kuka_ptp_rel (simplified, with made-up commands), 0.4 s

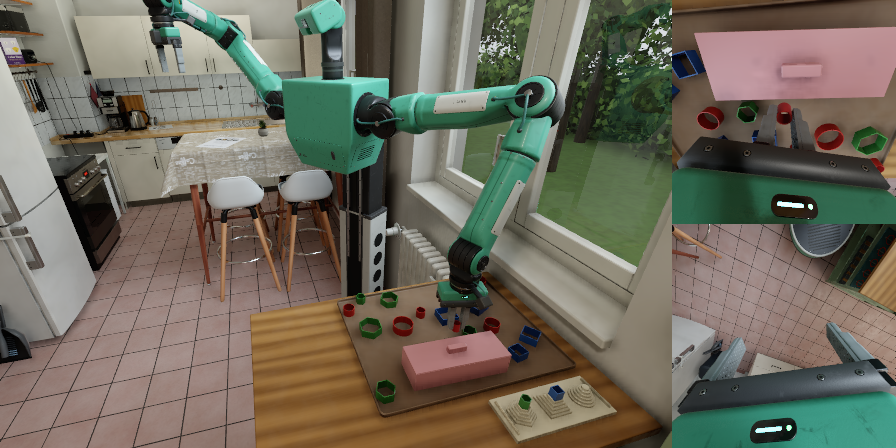R joints 5 128 23 104 -45 104 -154, 397 -421 708, 0 0 -100, 0 100 0, 110. L joints -6 102 -53 107 -95 31 56, 277 616 106, 0 0 -100, 66 -75 0, 19. Torso joints 855. Base. Camera 996 850 757, -66 -60 -45, -66 75 -2

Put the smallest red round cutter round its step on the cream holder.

R: PTP_REL {A1 0.05, A2 -0.10, A3 -0.06, A4 -0.01, A5 -0.07, A6 0.03, A7 -0.05}
L: PTP_REL {A1 3.92, A2 0.91, A3 -7.08, A4 -12.40, A5 23.77, A6 -1.16, A7 -28.72}
L: GRIP(13.2)
